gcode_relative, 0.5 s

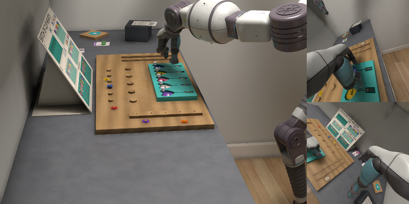R 537 -546 283, 0 0 -100, 100 0 0, 119, tips 21 -14 152, 30 130 154, 6 130 155. L 613 -259 58, -1 -7 -100, 4 100 -7, 19, tips 24 -31 133, 25 -86 135, 9 -54 93. Camera 1542 1374 696, -43 -81 -40, -88 47 0

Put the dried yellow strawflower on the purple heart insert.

T2 G91 G1 X111.1 Y-8.2 Z6.4 A0.5 B-0.2 C30.7 S19.7
